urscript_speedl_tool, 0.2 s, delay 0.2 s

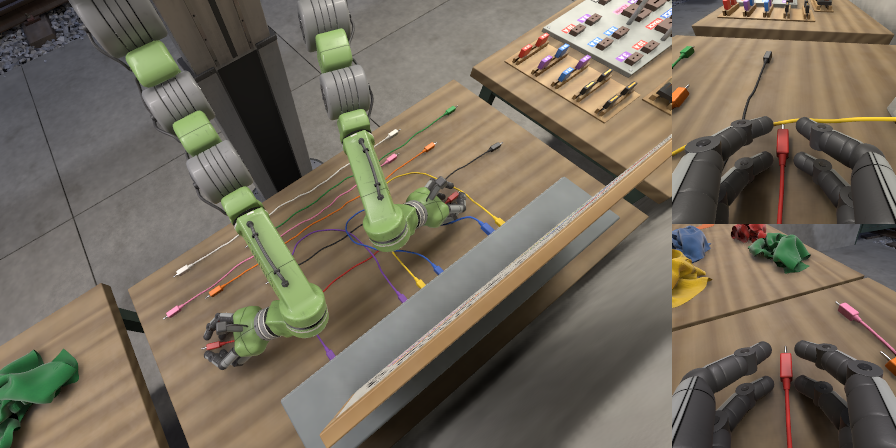R -323 682 57, -84 50 -18, -21 0 98, 20, tips 18 -18 146, 18 18 146, -18 17 146, -18 -18 147. L 217 682 392, 68 50 53, 62 0 -79, 20, tips 18 18 147, 18 -18 147, -18 -18 146, -18 18 147. Base. Camera 710, -9 90 43, 100 10 0

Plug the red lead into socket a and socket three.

speedl(in_tool([0.002, 0.003, 0.000, 0.00, 0.00, 0.00]), a=5) # right
rq_move(214) # right
set_thumb([0.000, 0.000, 0.000]) # right
set_index([0.000, 0.000, 0.000]) # right
set_middle([0.000, 0.000, 0.000]) # right
set_ring([0.000, 0.000, 0.000]) # right
speedl(in_tool([0.000, 0.000, 0.000, 0.00, 0.00, 0.00]), a=5) # left
rq_move(215) # left
set_thumb([0.000, 0.000, 0.000]) # left
set_index([0.000, 0.000, 0.000]) # left
set_middle([0.000, 0.000, 0.000]) # left
set_ring([0.000, 0.000, 0.000]) # left
set_base([0.000, 0.000, 0.00])
